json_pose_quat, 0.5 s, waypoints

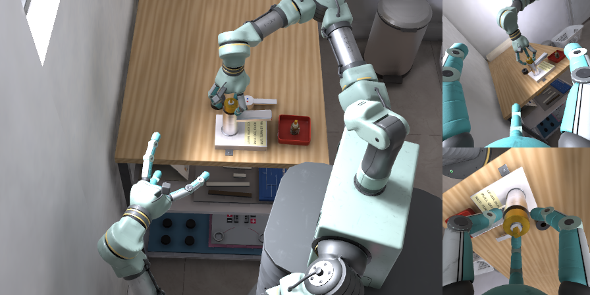R 426 -318 148, 0 0 -100, 76 -64 0, 49, tips 0 -32 146, 28 16 147, -28 16 146. L 461 41 335, -11 -99 -7, -99 11 -2, 142, tips 0 82 147, 71 -41 147, -71 -41 147. Base. Camera 126 766 1535, 17 -55 -82, -95 -31 1
{"right": {"position": [0.426, -0.318, 0.148], "rotation": [0.002, 0.907, 0.421, 0.002], "gripper": 0.049, "thumb": [0.000, -0.032, 0.146], "index": [0.028, 0.016, 0.147], "middle": [-0.028, 0.016, 0.146]}, "left": {"position": [0.461, 0.041, 0.335], "rotation": [0.505, 0.483, -0.550, 0.458], "gripper": 0.142, "thumb": [0.000, 0.082, 0.147], "index": [0.071, -0.041, 0.147], "middle": [-0.071, -0.041, 0.147]}, "base": [0.000, 0.000, 0.000]}

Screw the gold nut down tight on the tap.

{"right": {"position": [0.427, -0.318, 0.148], "rotation": [0.004, 0.708, 0.706, 0.000], "gripper": 0.035, "thumb": [0.000, -0.023, 0.146], "index": [0.022, 0.013, 0.147], "middle": [-0.021, 0.012, 0.146]}, "left": {"rotation": [0.505, 0.482, -0.550, 0.458]}}
